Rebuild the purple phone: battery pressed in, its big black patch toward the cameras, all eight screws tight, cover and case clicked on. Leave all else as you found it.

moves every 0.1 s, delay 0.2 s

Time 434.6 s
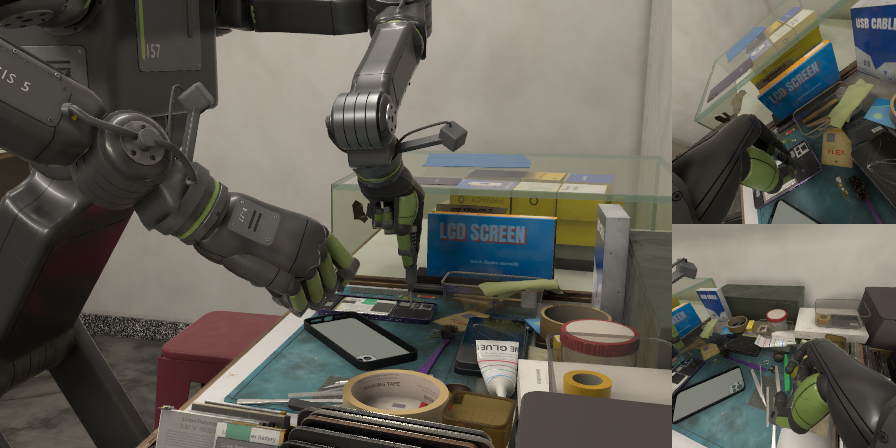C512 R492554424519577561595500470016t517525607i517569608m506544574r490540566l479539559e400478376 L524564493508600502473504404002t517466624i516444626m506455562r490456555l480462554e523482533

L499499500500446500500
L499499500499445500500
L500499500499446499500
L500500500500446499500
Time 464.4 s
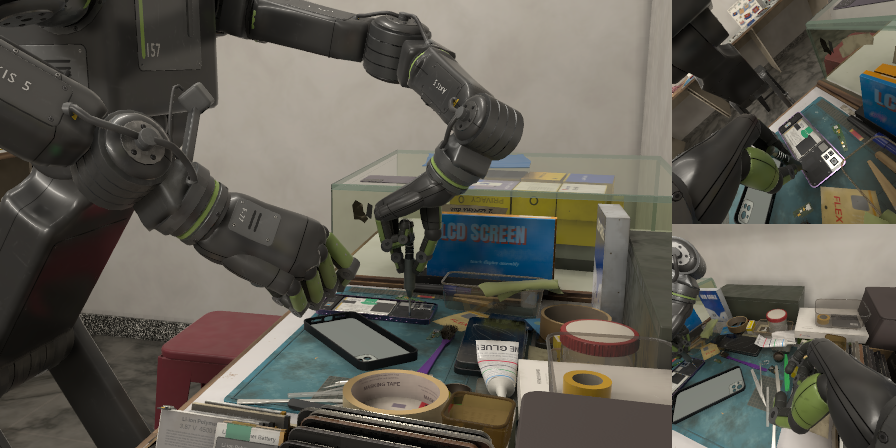C512 R492554424519577561595500470016t517525607i517569608m506544574r490540566l479539559e401477376 L523566492500600509587504451002t517466624i516444626m506455562r490456555l480462554e523495538

L500501502500520500500
L499501502500517500500
L499501502500510500500
hold
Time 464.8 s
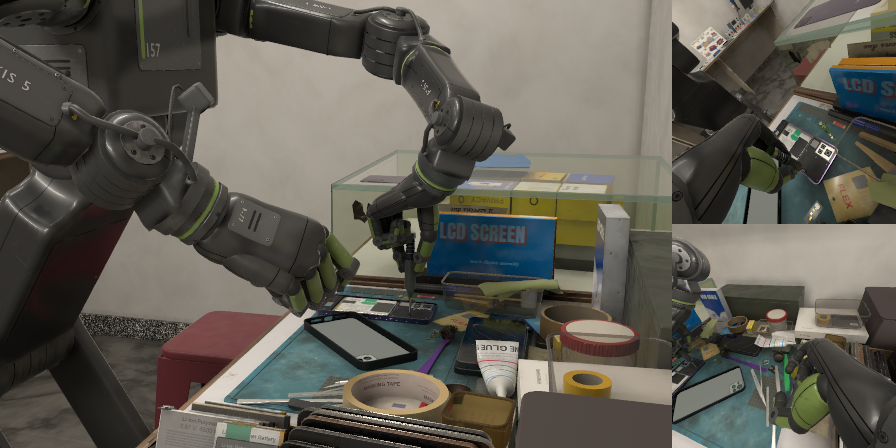C512 R492554424519577561595500470016t517525607i517569608m506544574r490540566l479539559e401477376 L523566492503600508566504425002t517466624i516444626m506455562r490456555l480462554e522493534

hold
hold
hold
hold
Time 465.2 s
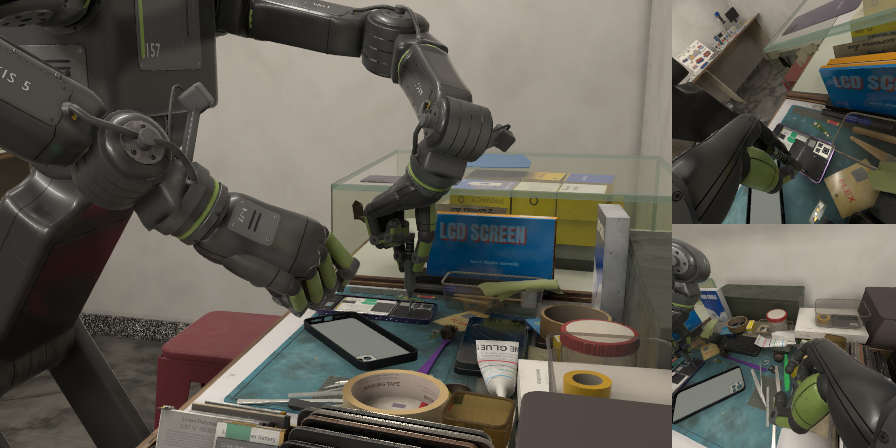C512 R492554424519577561595500470016t517525607i517569608m506544574r490540566l479539559e401477376 L523566492503600508561504421002t517466624i516444626m506455562r490456555l480462554e522493534

hold
hold
hold
hold
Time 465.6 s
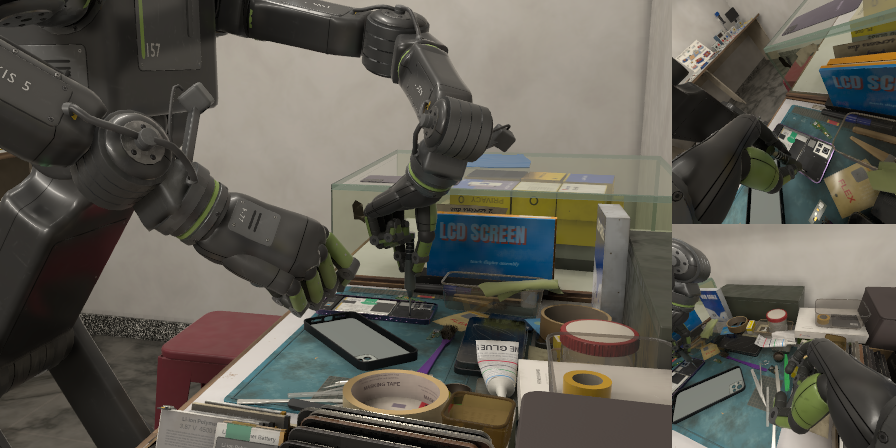C512 R492554424519577561595500470016t517525607i517569608m506544574r490540566l479539559e401477376 L523566492503600508561504421002t517466624i516444626m506455562r490456555l480462554e522493534

L499501502500506500500
L499501502500513500500
L499501502500519500500
L499501502500522500500
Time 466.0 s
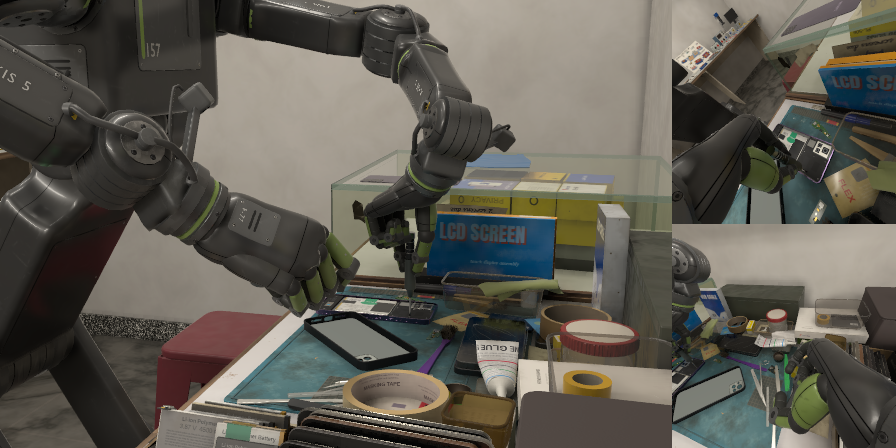C512 R492554424519577561595500470016t517525607i517569608m506544574r490540566l479539559e401477376 L523566492504600508559504419002t517466624i516444626m506455562r490456555l480462554e522493533

L500500502500522500500
L500501502500522500500
L500501503500523499500
L499500502500523500500
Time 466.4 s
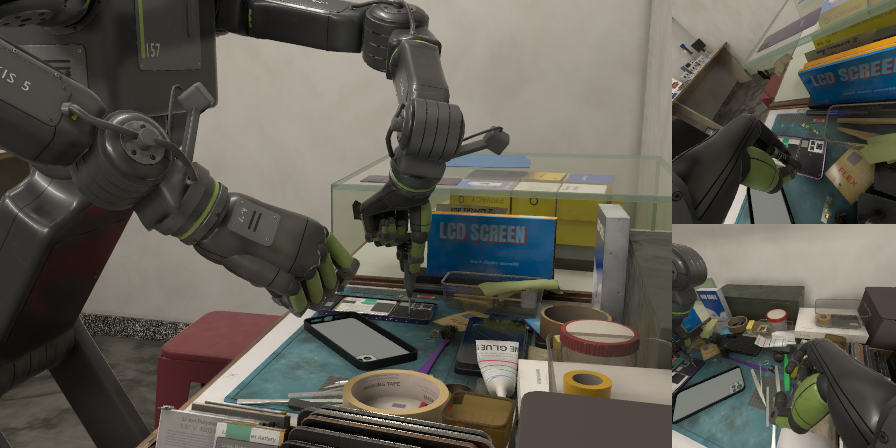C512 R492554424519577561595500470016t517525607i517569608m506544574r490540566l479539559e401477376 L523566492506600506532504406002t517466624i516444626m506455562r490456555l480462554e522491532

L499501502500522500500
L500501502500522500500
L500500502500523500500
L500500502500523500500
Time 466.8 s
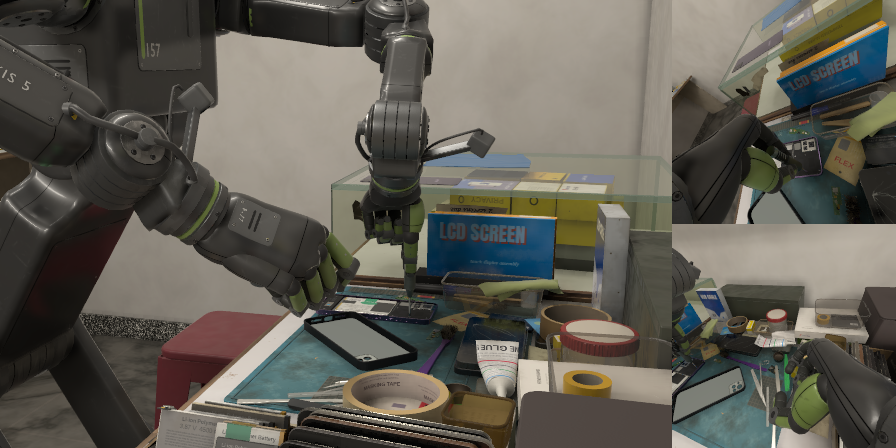C512 R492554424519577561595500470016t517525607i517569608m506544574r490540566l479539559e401477376 L523566493508600504500504400002t517466624i516444626m506455562r490456555l480462554e522488532

L500500502500522500500
L500500503500522500500
L500500502500520500500
L500500502500516500500
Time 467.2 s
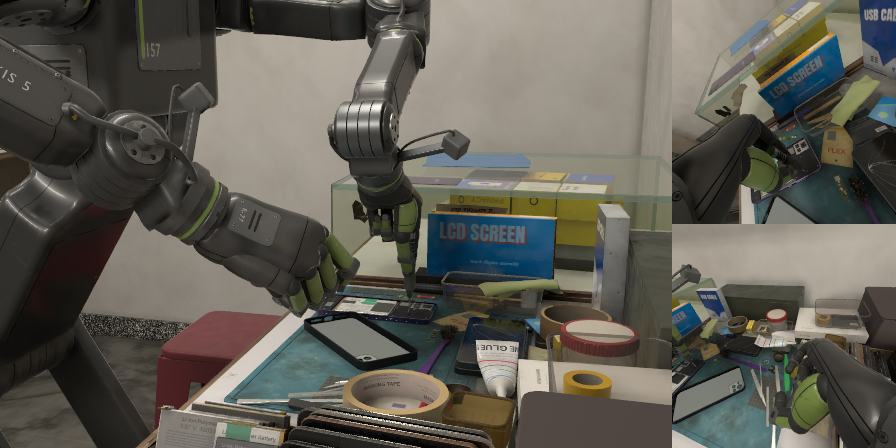C512 R492554424519577561595500470016t517525607i517569608m506544574r490540566l479539559e401477376 L524566493508600501468504406002t517466624i516444626m506455562r490456555l480462554e523485532

L500500502500509500500
hold
hold
hold
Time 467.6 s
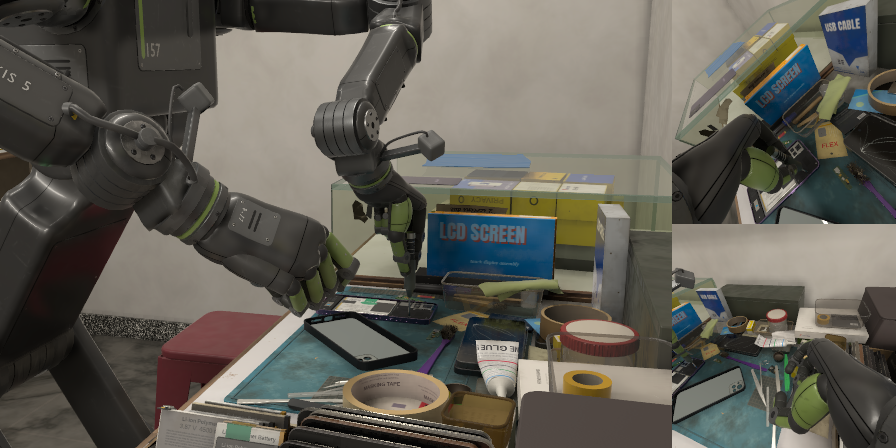C512 R492554424519577561595500470016t517525607i517569608m506544574r490540566l479539559e401477376 L524566493508600499447504416002t517466624i516444626m506455562r490456555l480462554e524482534

hold
L499500501
hold
hold
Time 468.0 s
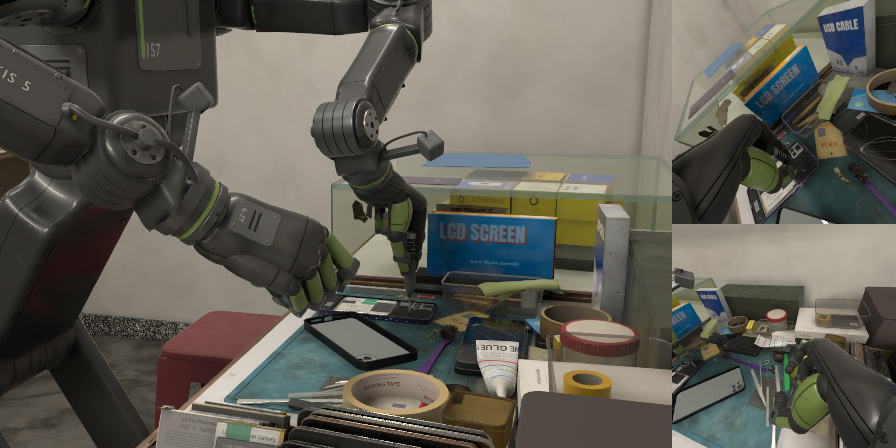C512 R492554424519577561595500470016t517525607i517569608m506544574r490540566l479539559e401477376 L524566493508600499447504416002t517466624i516444626m506455562r490456555l480462554e524482534

hold
hold
hold
L500500501500506500500
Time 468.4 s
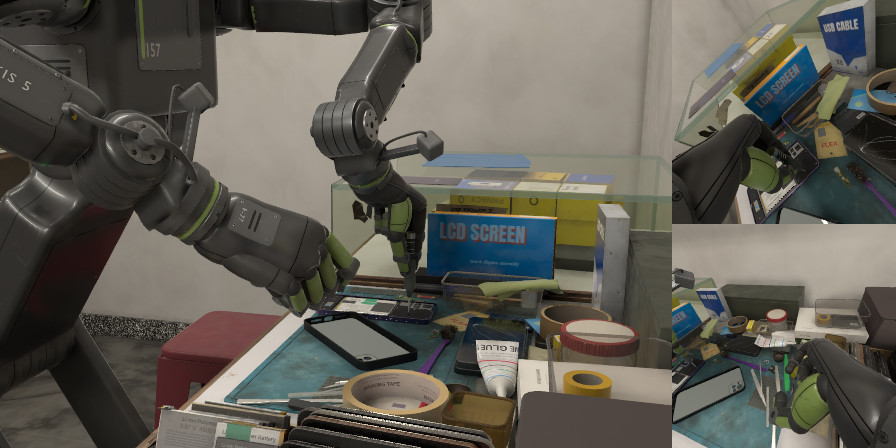C512 R492554424519577561595500470016t517525607i517569608m506544574r490540566l479539559e401477376 L524566493508600499447504416002t517466624i516444626m506455562r490456555l480462554e524482534

L500500501500513500500
L500500502500518500500
L500500502500521500500e503497509
L501500502499522500500e504502514
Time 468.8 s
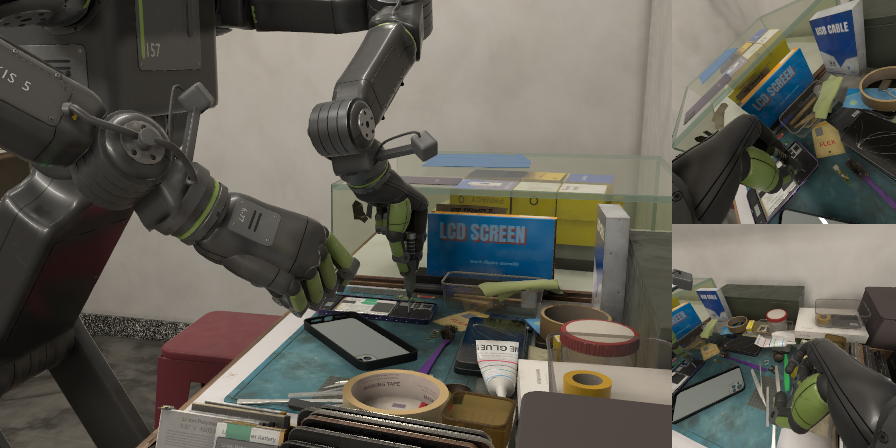C512 R492554424519577561595500470016t517525607i517569608m506544574r490540566l479539559e401477376 L524566493508600499436504423002t517466624i516444626m506455562r490456555l480462554e524480535

L501500502499522500500e504505517
L500500502500522500500e504506518
L500500501500522500500e503508519
L500500501500522500500e503505520
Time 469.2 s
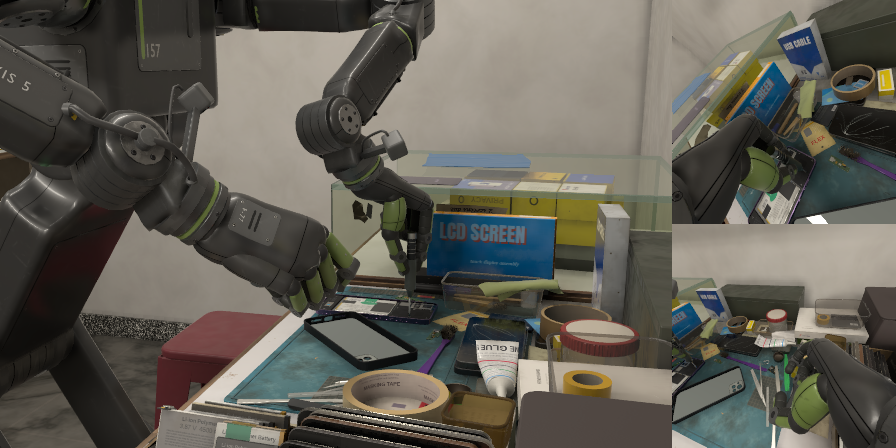C512 R492554424519577561595500470016t517525607i517569608m506544574r490540566l479539559e401478376 L524566493507600495415504447002t517466624i516444626m506455562r490456555l480462554e526481542

L500500501500522500500
L500500501500522500500
L500500501499522500500
L500500501499523500500
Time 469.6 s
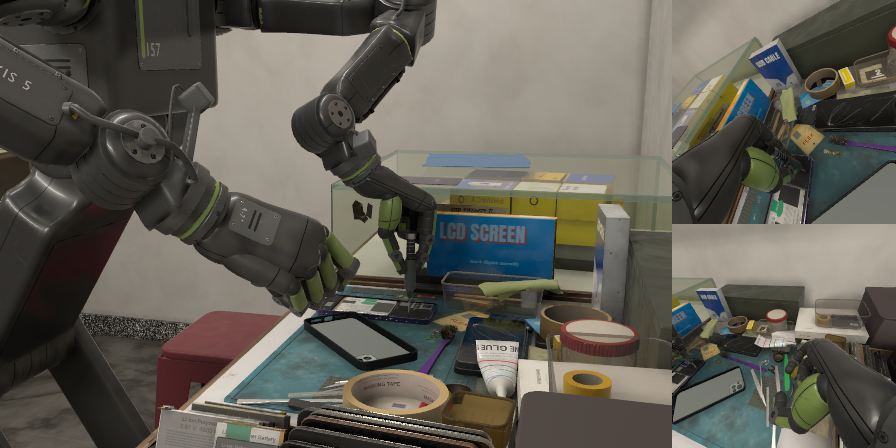C512 R492554424519577561595500470016t517525607i517569608m506544574r490540566l479539559e401477376 L525566493505600494403504478002t517466624i516444626m506455562r490456555l480462554e527480549

L501500501500522499500
L501500502500519499500
L500500501500515500500
L500500501500509500500
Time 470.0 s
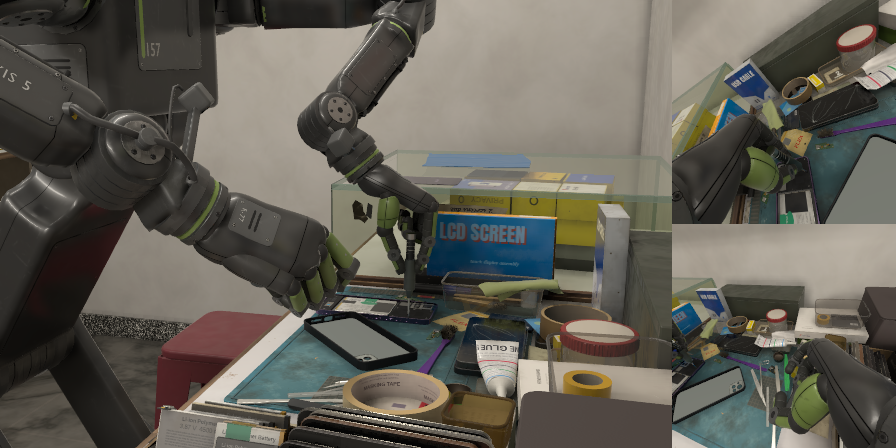C512 R492554424519577561595500470016t517525607i517569608m506544574r490540566l479539559e401477376 L525566493503600492401504511002t517466624i516444626m506455562r490456555l480462554e528476555

hold
hold
L500498501
L500495501
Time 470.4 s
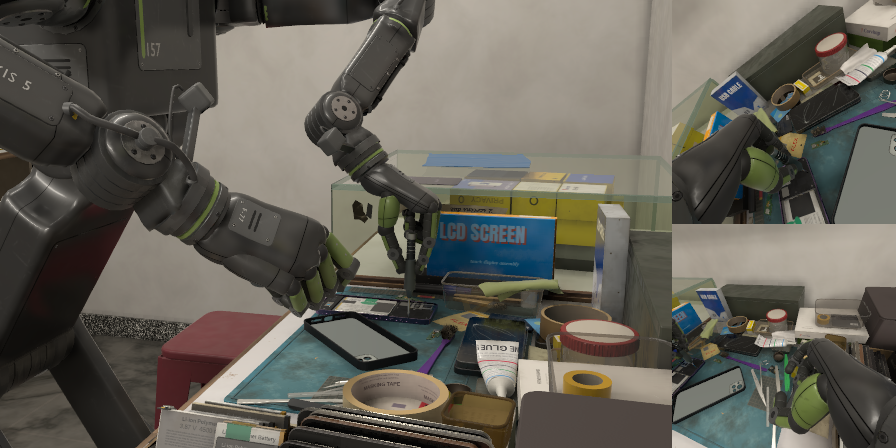C512 R492554424519577561595500470016t517525607i517569608m506544574r490540566l479539559e401477376 L525566493502600492403504522002t517466624i516444626m506455562r490456555l480462554e528474557

L500493501
L500493501499498500500
L499495501500493500500
L499497501500486500500
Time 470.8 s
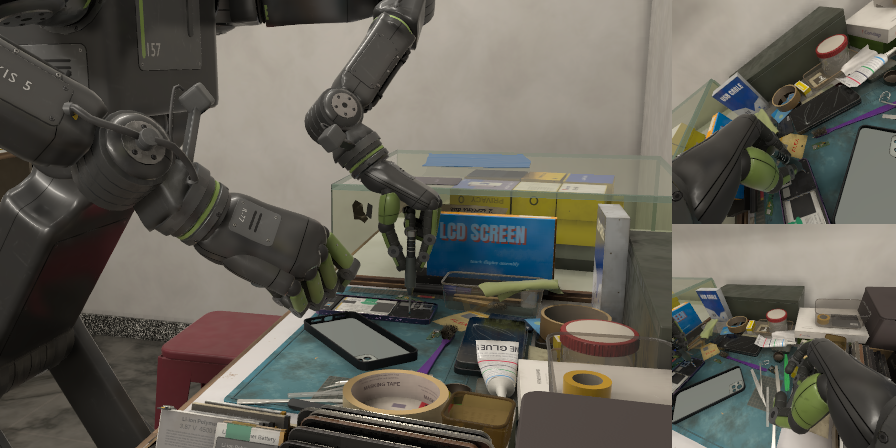C512 R492554424519577561595500470016t517525607i517569608m506544574r490540566l479539559e401477376 L525565493502600492402504521002t517466624i516444626m506455562r490456555l480462554e528473557

L499498501500477500500
L499498501500468500500
L498498501500459500500
L498498501500453500500
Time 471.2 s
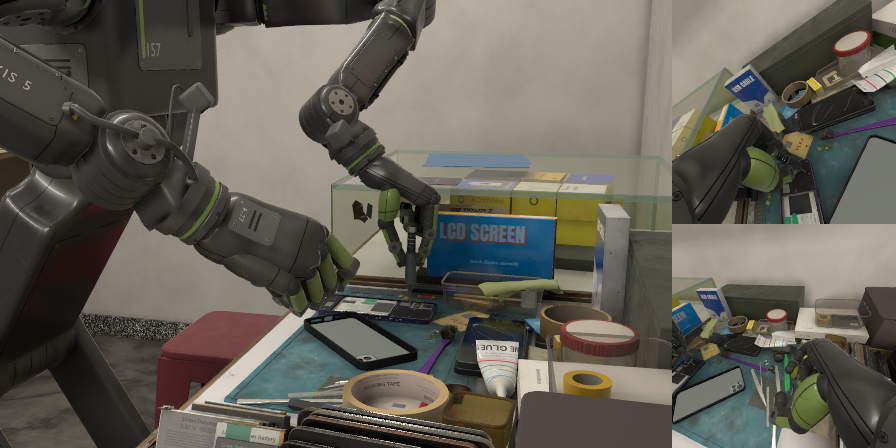C512 R492554424519577561595500470016t517525607i517569608m506544574r490540566l479539559e401477376 L525564493504600492400504501002t517466624i516444626m506455562r490456555l480462554e528476553

L497499500500450500500
L497499500500449500500e493519476
L497500501500449500500e493507474
L498500500500451500500e493498475
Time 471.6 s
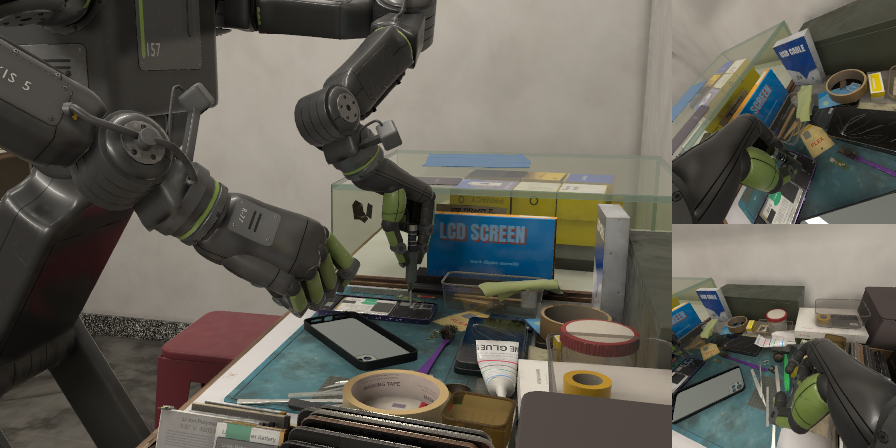C512 R492554424519577561595500470016t517525607i517569608m506544574r490540566l479539559e401477376 L524564493508600497427504431002t517466624i516444626m506455562r490456555l480462554e525487540

L499500500500457500500e495496481
L499501500500464500500e496498488
L499501501500472500500
L499499501500481500500
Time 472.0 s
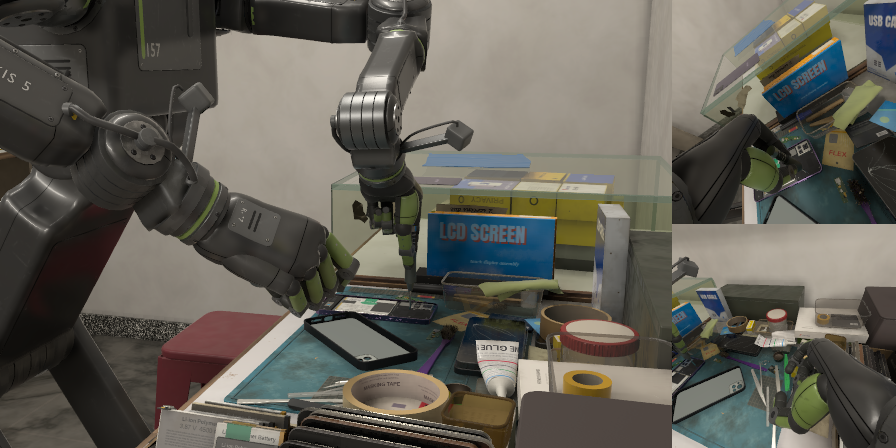C512 R492554424519577561595500470016t517525607i517569608m506544574r490540566l479539559e400478376 L524564493508600503487504401002t517466624i516444626m506455562r490456555l480462554e523487532

L499500501500490500500
hold
L499499501
hold
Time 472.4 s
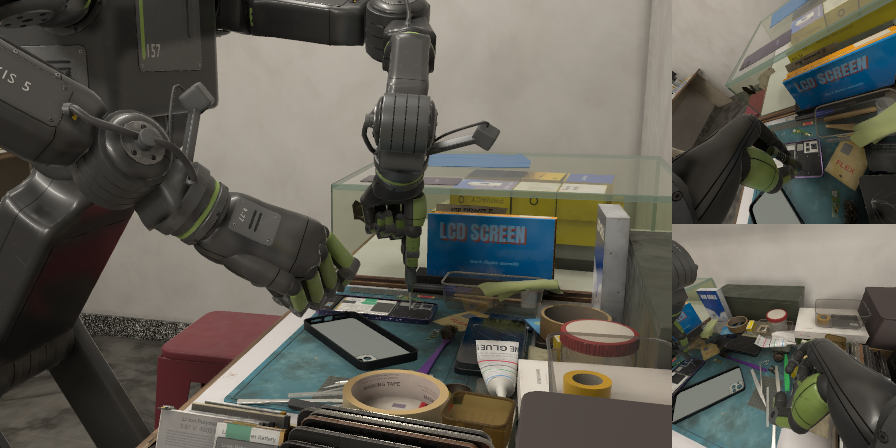C512 R492554424519577561595500470016t517525607i517569608m506544574r490540566l479539559e400478376 L524564492507600505512504401002t517466624i516444626m506455562r490456555l480462554e522488532

hold
L500501502
L500503502
L499503502
L499502501
